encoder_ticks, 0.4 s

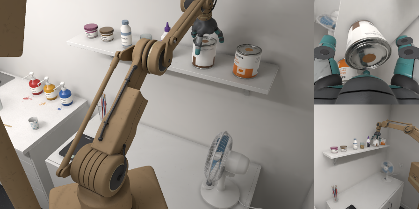R joints 45 56 77 0 79 0, 577 -546 788, 14 -14 -98, 69 -69 20, 133, tips 0 -78 120, 66 38 120, -66 38 120. Torso joints 586. Camera -518 -15 1328, 77 -21 -60, -28 -96 -2
2560,2682,2924,2049,2942,2047,133,0,-78,120,66,38,120,-66,38,120,586

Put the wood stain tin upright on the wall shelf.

2560,2498,3026,2049,2942,2047,133,0,-81,119,69,40,120,-69,40,120,586
